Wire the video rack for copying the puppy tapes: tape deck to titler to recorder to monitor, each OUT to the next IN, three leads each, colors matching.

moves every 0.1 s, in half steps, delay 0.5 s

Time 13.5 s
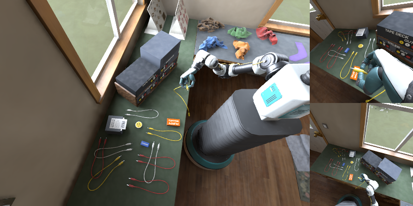C561 R558691384511563423402521503001t518535606i519556608m507545563r490543556l478541551e641706435

R506378486486508494500t501506497i501493496
R504376488486508498500t501507497i501492496
R502376494486508500500t501506497i501493496
R498378502486512502500t500504498i500495497
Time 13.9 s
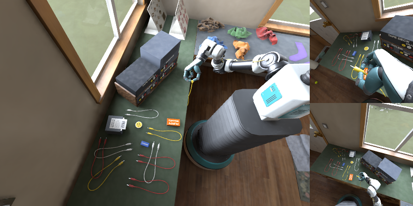C561 R560668380512555418404527504000t518535606i519556608m507545563r490543556l478541551e629697440

R489384522488516502500t500505498i500494497
R478396545492522502500t501506497i501493496
R464420567498528500500t501507496i501492495
R455440584500530496500t501508496
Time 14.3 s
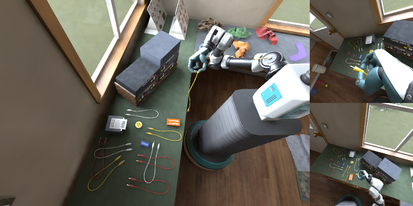C561 R561644378509547412405531507000t518535606i519556608m507545563r490543556l478541550e617686441

R455464582504526496500t501509495i502491494
R460478571504522496500t501508496i502492495
R472490551506516498500t501507497
R481494535506512500500t501506497i501493496
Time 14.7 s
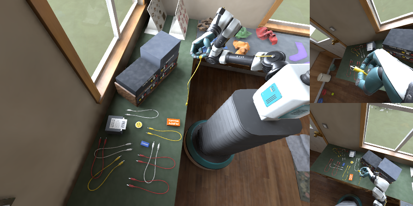C561 R557624384498541409406530516001t518535606i519556608m507545563r490543556l478541550e608673442

R493496516t500504498i500495497
Rl500500501
Rr500500501
hold
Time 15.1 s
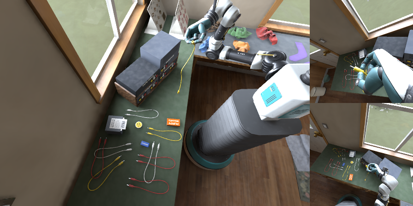C561 R548617399485543411411533531001t519535606i519556608m507545563r490543556l478541550e606665444

hold
hold
hold
hold
